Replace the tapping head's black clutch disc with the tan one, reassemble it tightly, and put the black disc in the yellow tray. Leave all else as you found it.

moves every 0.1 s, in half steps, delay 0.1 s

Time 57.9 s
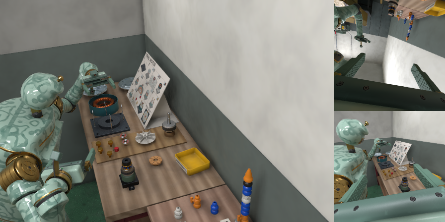C531 R419663457504509599599483497110e404729410 L415676590544508410590498544110e349728656

hold
Le509508496
Le525520491
L498498500e536526487
R498498500 L498498498e540528484
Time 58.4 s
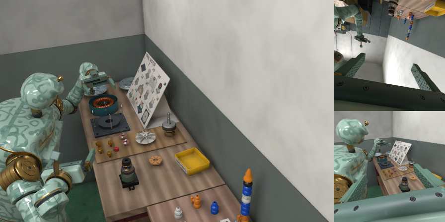C531 R419664457504509599599483497110e404729410 L415676590544508410590498544110e352730655

R498500500500500500464 L499500496502502500460e540522484
R503508506498500500500 L502504489506504499460e528504495
R500498500500500500500 L500500500500500500474
L500500500
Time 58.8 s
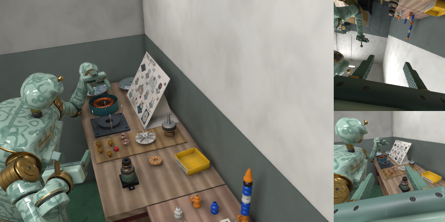C531 R420665457504510599599483497074e404730411 L415676590544508410590498544056e357734653

hold
hold
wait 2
R496492501e486492490 L498492500
R494480501e465476478 L496478501e494478501
